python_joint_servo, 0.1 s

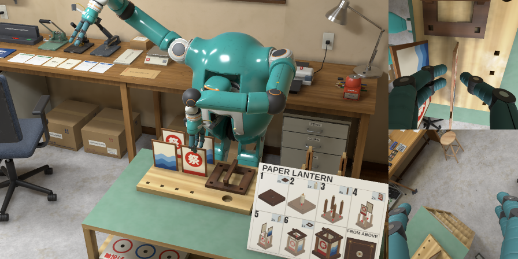R joints 41 120 2 97 -83 88 -25, 405 -522 525, 59 -29 -75, -68 -68 -28, 126, tips 0 -75 146, 12 74 147, -12 74 147. L joints 90 33 -67 88 -86 96 77, 435 16 167, -13 -1 -99, 99 6 -13, 20, tips 0 19 145, 12 -17 147, -12 -18 147. Torso joints 482. Base. Camera 1924 715 1221, -78 -37 -51, -41 91 -3
right.servo_j([0.719, 2.089, 0.027, 1.688, -1.441, 1.528, -0.443])
right.gripper.move(0.126)
right.move_thumb(0.000, -0.075, 0.146)
right.move_index(0.012, 0.074, 0.147)
right.move_middle(-0.012, 0.074, 0.147)
left.servo_j([1.575, 0.577, -1.163, 1.535, -1.501, 1.682, 1.340])
left.gripper.move(0.020)
left.move_thumb(0.000, 0.019, 0.145)
left.move_index(0.012, -0.017, 0.147)
left.move_middle(-0.012, -0.018, 0.147)
torso.move(0.482)
base.move(0.000, 0.000, 0.000)

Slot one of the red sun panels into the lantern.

left.servo_j([1.554, 0.573, -1.178, 1.535, -1.521, 1.660, 1.336])
left.gripper.move(0.012)
left.move_thumb(0.000, 0.016, 0.145)
left.move_index(0.012, -0.014, 0.146)
left.move_middle(-0.012, -0.015, 0.146)
